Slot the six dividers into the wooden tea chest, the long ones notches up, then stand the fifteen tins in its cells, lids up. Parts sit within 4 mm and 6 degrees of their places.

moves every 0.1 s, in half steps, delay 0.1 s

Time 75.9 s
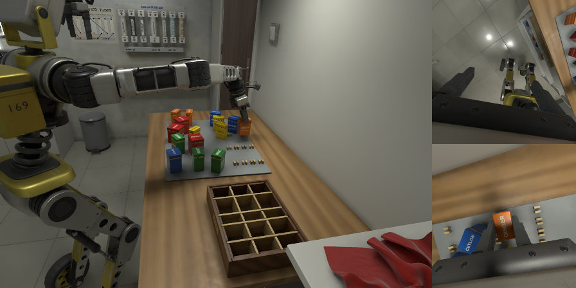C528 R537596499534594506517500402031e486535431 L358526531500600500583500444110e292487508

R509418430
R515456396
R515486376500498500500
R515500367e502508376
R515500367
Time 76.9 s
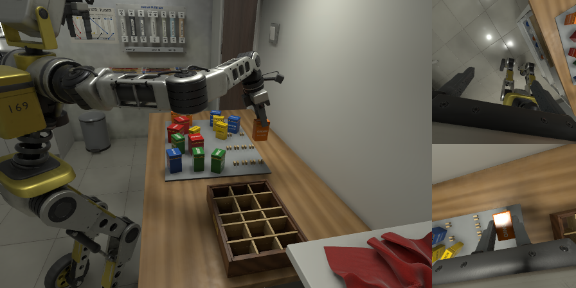C528 R544581438534594507518500402031e481542375 L358526531500600500583500444110e292488508

R498500368
R494500368
R491500367e446554441
R487500367e449554453
R483500369500498500500
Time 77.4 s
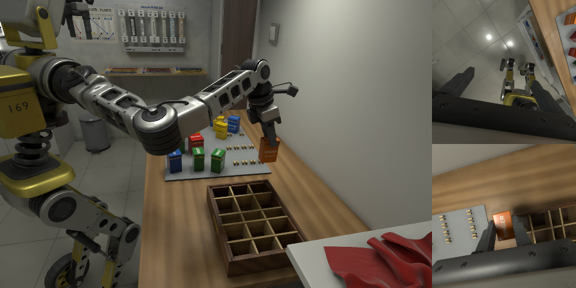C528 R543581406534594506519500402031e471553360 L358526531500600500583500444110e292487508

R478500369
R477500370e453530469
R477500370e458526476
R475500370e461518478
R474506373498500501500e464510479
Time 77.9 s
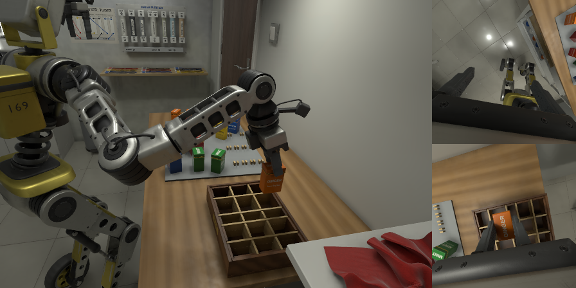C528 R538581370534594507520500402031e457563350 L358526531500600500583500444110e292487508

R477512385e470504483
R484522419e477506489
R493528457
R500520485
hold
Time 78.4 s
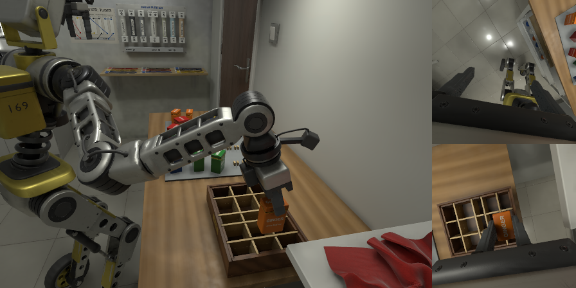C528 R533586344534594507520500402031e449566346 L358526531500600500583500444110e292487508

R500500500
hold
hold
R499504503
R500508504
R501518502
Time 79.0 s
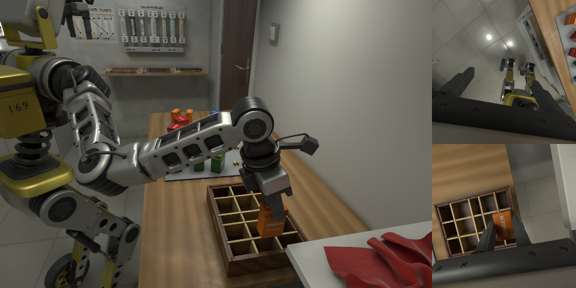C528 R533587344534594506520500402031e449566346 L358526531500600500583500444110e292487508

R500530500
R500544500
R500554500e491524504
R500558500e489526505
R500558500e491522504
